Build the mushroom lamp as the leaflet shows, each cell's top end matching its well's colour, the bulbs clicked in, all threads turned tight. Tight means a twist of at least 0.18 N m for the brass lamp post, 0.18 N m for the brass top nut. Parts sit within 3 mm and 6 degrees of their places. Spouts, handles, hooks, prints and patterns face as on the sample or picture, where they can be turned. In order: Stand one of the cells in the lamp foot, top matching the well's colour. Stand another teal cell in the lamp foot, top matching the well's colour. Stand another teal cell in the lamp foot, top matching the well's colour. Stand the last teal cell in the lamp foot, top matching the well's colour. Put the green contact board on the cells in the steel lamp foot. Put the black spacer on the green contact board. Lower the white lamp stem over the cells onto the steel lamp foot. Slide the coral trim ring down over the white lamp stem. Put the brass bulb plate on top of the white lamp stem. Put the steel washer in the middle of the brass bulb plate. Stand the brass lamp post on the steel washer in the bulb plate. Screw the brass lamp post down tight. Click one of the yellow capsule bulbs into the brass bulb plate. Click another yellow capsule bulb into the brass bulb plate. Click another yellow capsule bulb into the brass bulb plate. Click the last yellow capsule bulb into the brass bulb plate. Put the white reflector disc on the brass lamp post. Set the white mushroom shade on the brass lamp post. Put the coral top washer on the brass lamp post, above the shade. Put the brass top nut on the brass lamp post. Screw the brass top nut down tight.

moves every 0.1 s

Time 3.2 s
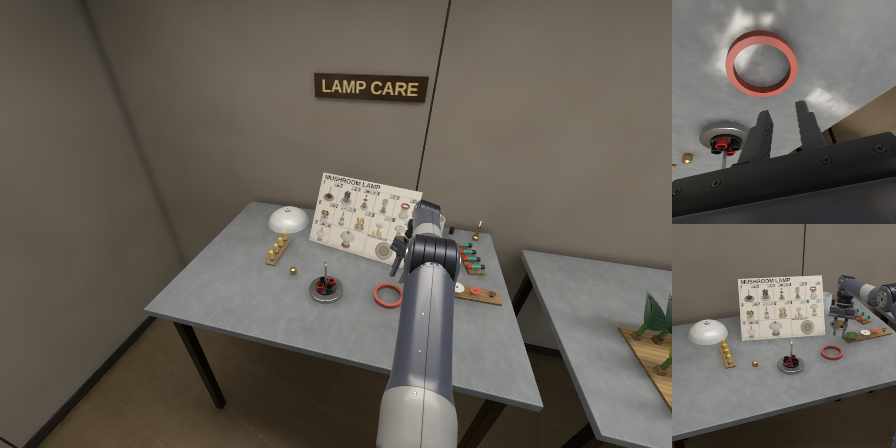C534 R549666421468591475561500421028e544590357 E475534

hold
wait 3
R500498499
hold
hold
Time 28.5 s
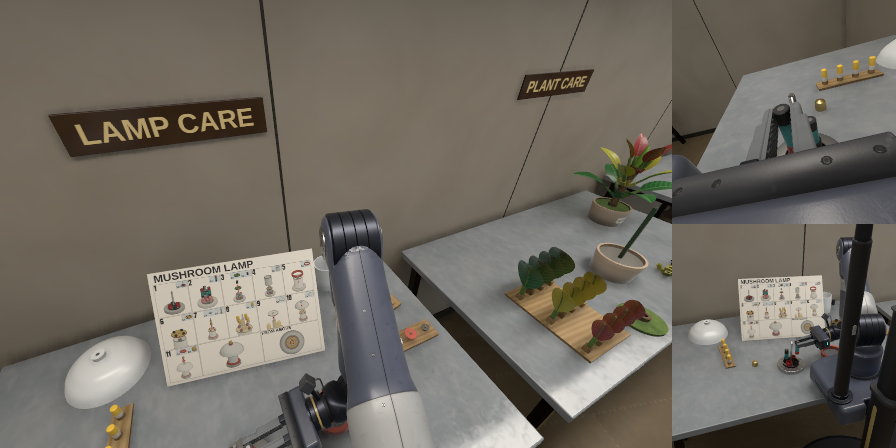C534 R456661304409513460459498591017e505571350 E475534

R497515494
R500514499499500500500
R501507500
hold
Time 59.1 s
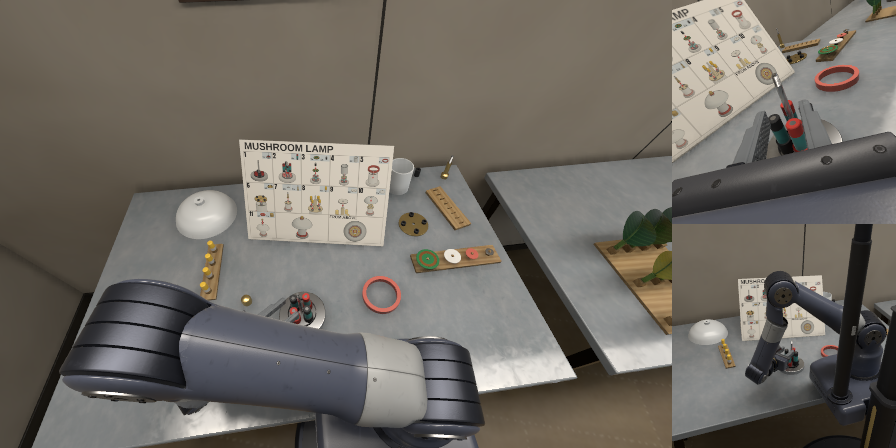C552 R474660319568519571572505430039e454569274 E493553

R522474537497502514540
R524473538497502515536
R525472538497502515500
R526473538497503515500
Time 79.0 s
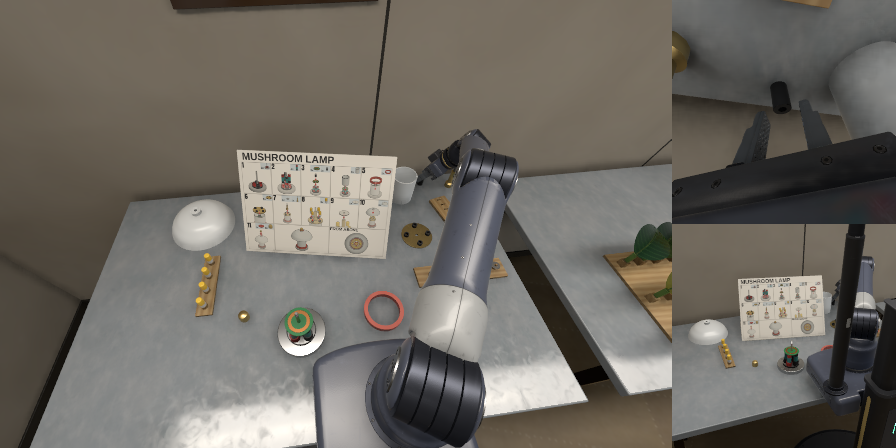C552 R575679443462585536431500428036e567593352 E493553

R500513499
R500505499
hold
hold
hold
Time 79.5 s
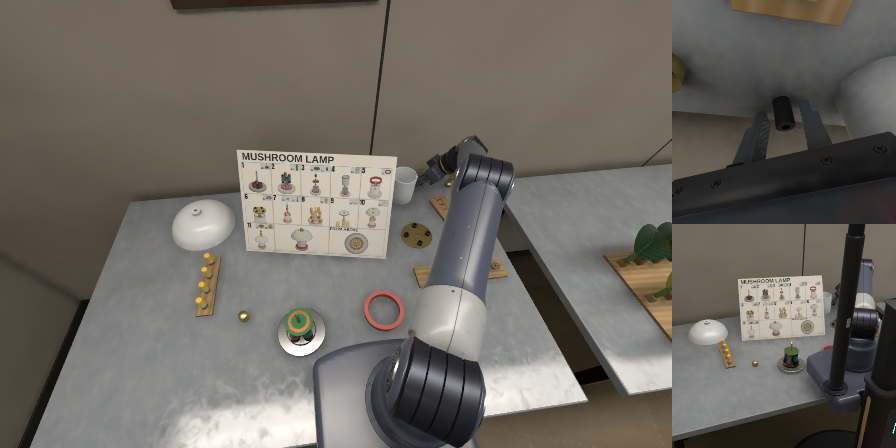C552 R576683443462585536431500428036e567595352 E493553

R499499499500500500464
hold
hold
hold
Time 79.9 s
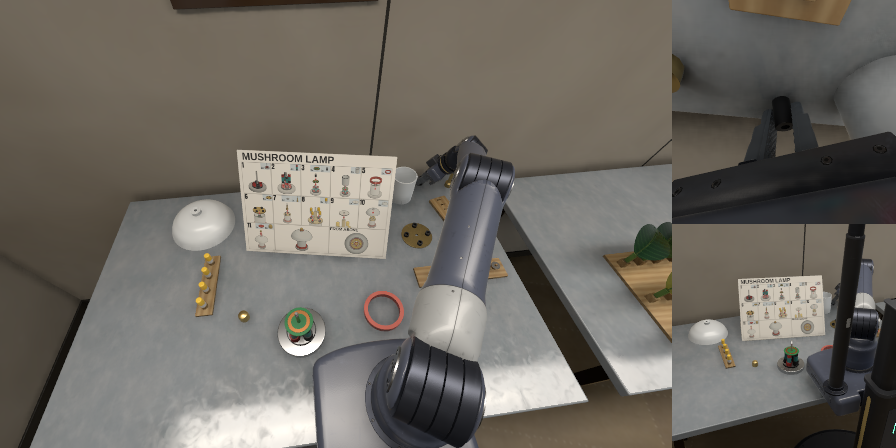C552 R575683443462585536431500428019e567595352 E493553

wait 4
R500498499
R500490499
R499479498
R496466494500499499500
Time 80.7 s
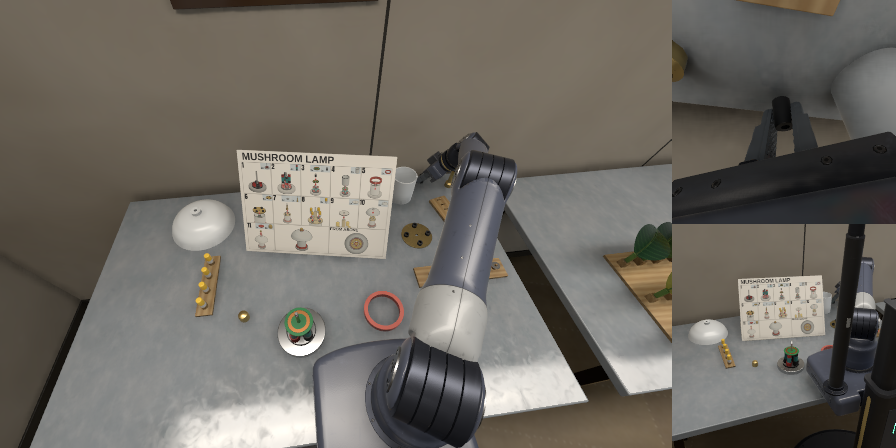C552 R575679443462585537431500428018e567592351 E493553

R493457490
R491451487499498500500
R490450485499497500500
R487450483500496499500
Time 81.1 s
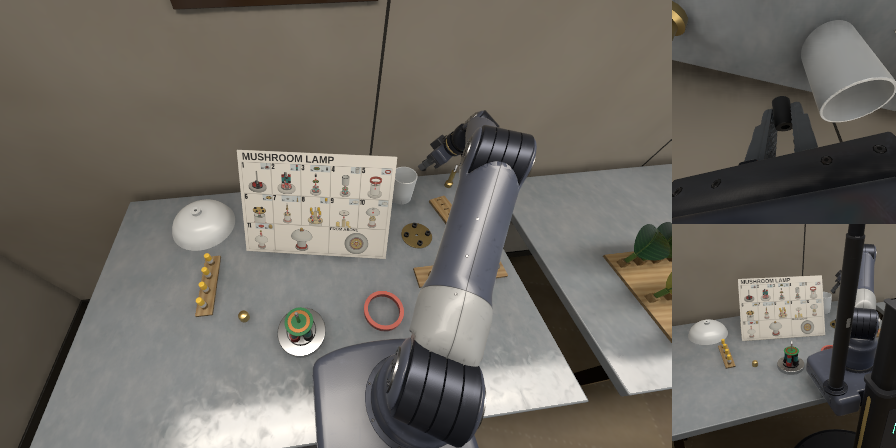C552 R572659439462586535433500426018e564574346 E493553

R484452480500496499500
R482453476499495500500
R481456473499495500500
R479458470499495499500
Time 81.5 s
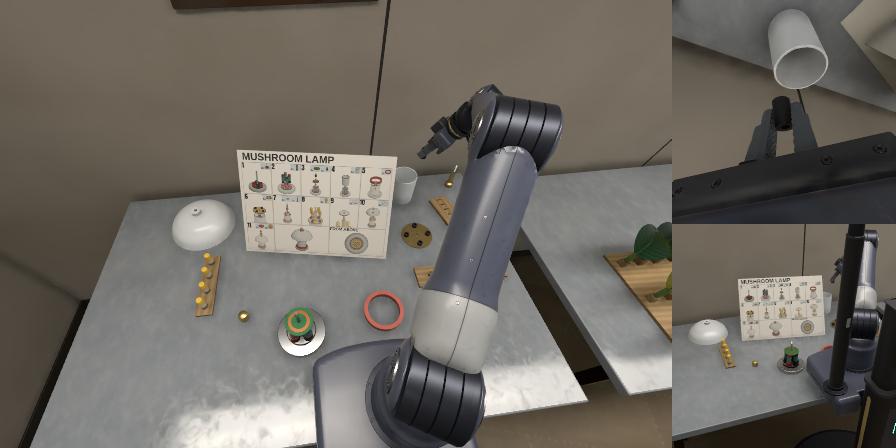C552 R564639429461586532438501422018e558557337 E493553

R478460468499494499500
R477463467499493499500
R476464467499493500500
R474466465499494500500
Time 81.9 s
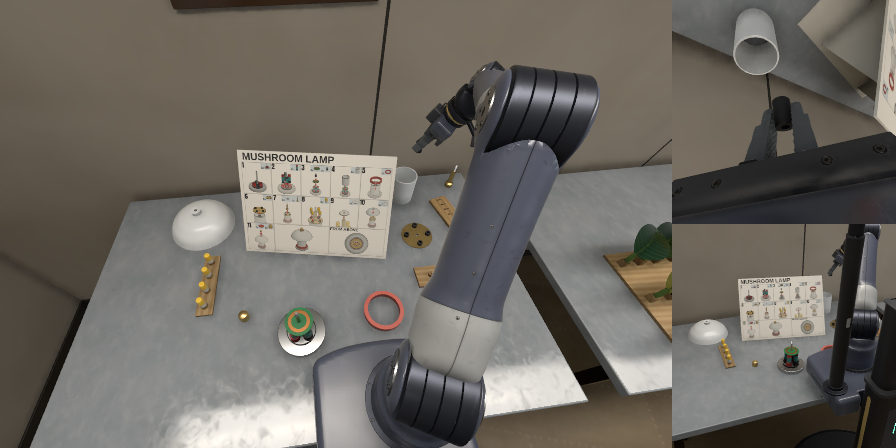C552 R554623416459587528445501416018e552543324 E493553

R474468464499493500500
R473470462500493499500
R472472461499493499500
R471474460499492500500
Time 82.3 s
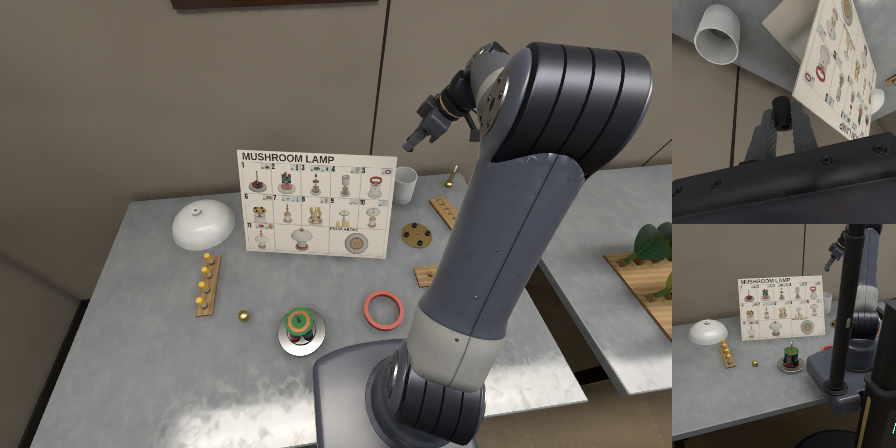C552 R542610400458588523453501412018e544532309 E493553

R471477459499492500500
R470480459499492500500
R469482458499492500500
R469486457499491501500
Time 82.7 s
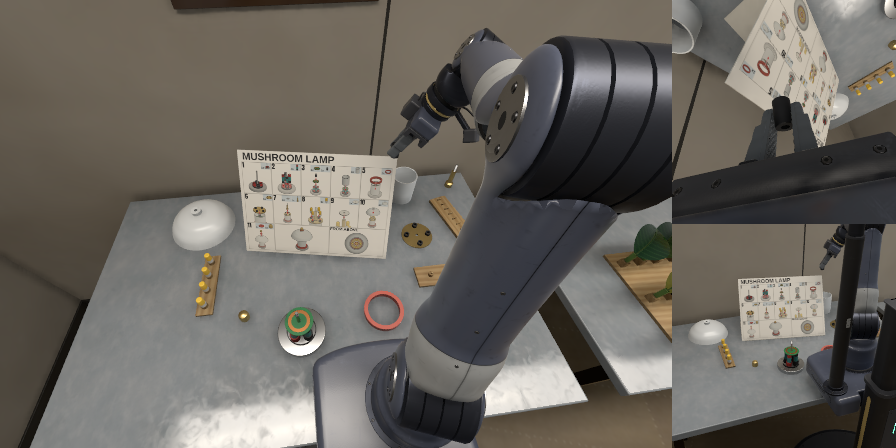C552 R529601382456588517464500407018e538525292 E493553

R469489456500491501500
R468492455500491501500
R468496456499492500500
R468500456499492501500
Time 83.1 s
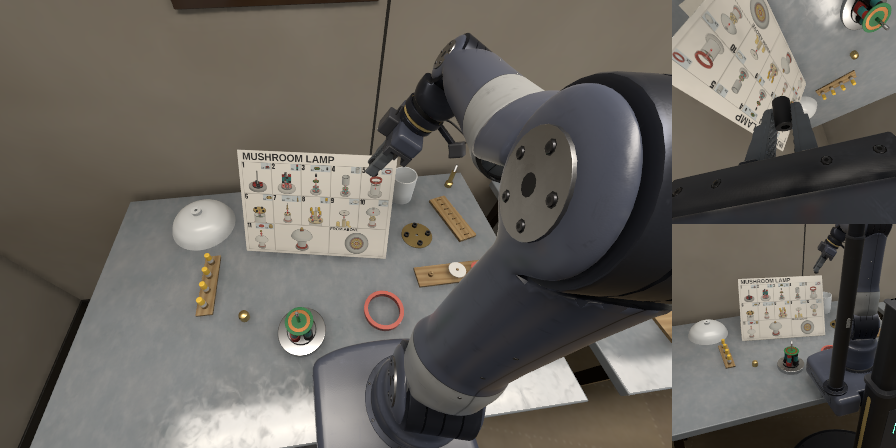C552 R515597363454588512476500403018e533523276 E493553

R469503457500492501500
R469508456500491501500
R469512457499491501500
R469515458499492501500
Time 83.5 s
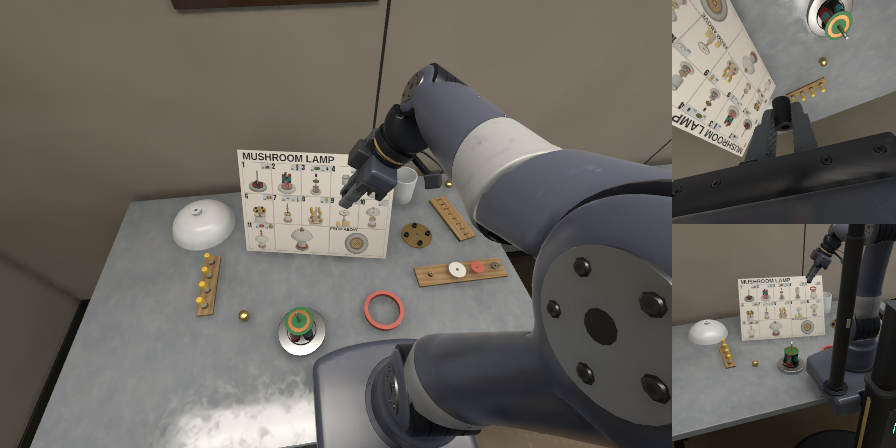C552 R501601345452587505489500401018e533523261 E493553

R470519459500493502500
R472523461500493502500
R473527462500493502500
R476531466500493501500
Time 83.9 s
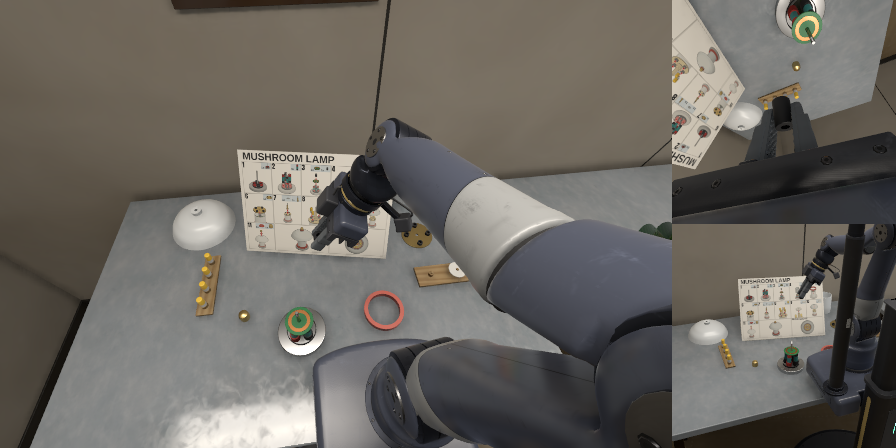C552 R488611328450586500499500400018e537524253 E493553

R478535468500494501500
R481541474500495501500
R485545479500496502500
R488547485500497502500
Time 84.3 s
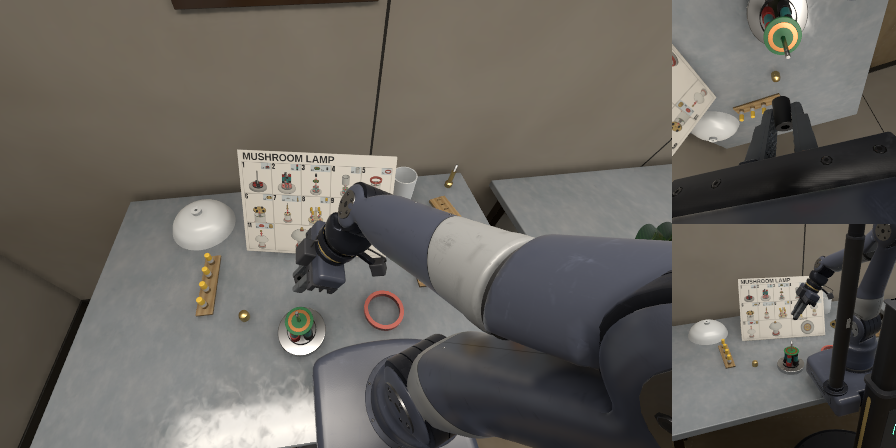C552 R479628315449586496507500400018e538523260 E493553

R490547488500498501500
R494539491500498500500
R497528494
R499515497
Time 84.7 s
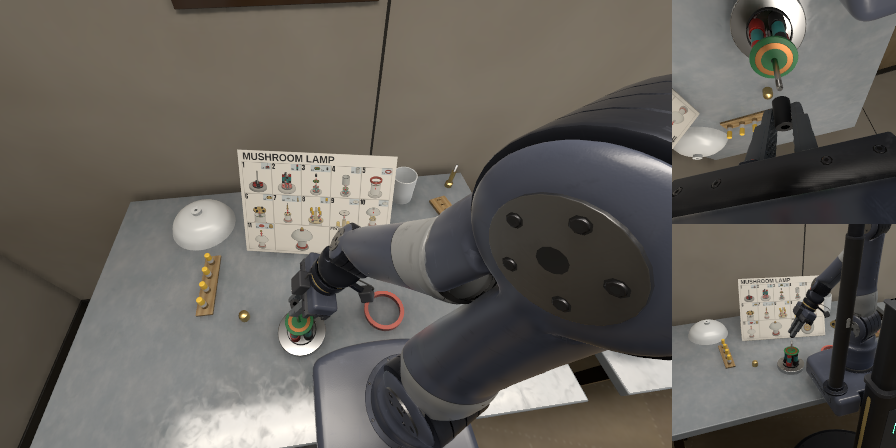C552 R476645311448585495510500401018e529523276 E493553

hold
hold
hold
hold
R501500501
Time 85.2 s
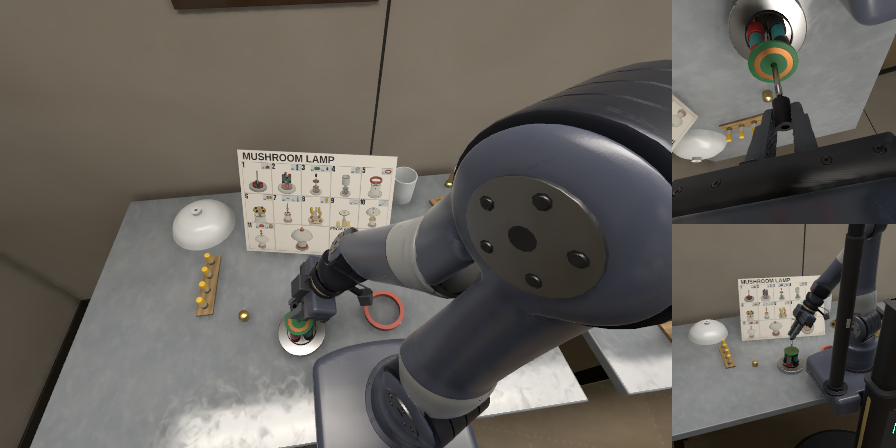C552 R476646311448585495510500401018e528523278 E493553

hold
R501500501
hold
hold
R502504500
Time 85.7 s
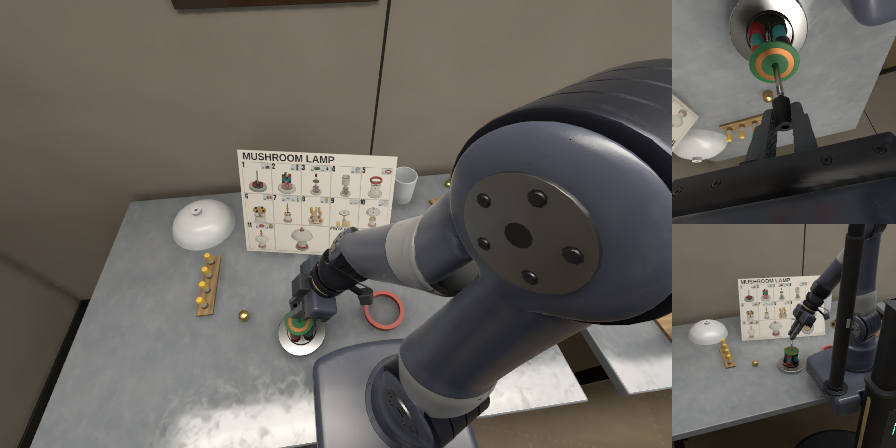C552 R476647311448585495510500401018e528523278 E493553

R503508500
R502509500
R501510500
R501513500
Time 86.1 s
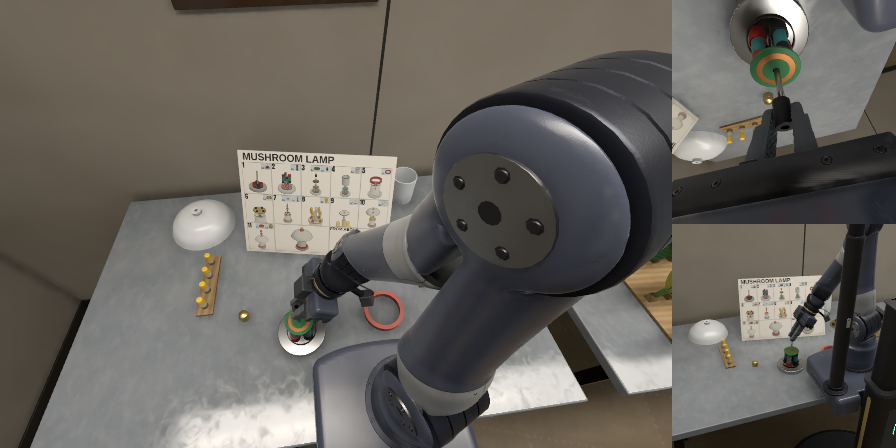C552 R477649312447585495510500401018e526523282 E493553

R501516500
R500517499
R499514500
hold
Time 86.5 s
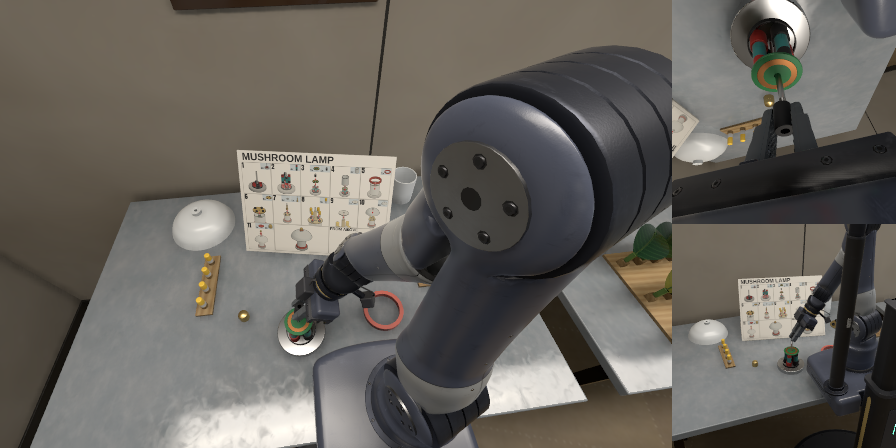C552 R477650312447585495510500401018e525524284 E493553

hold
R498508499
R498506499
R497503499
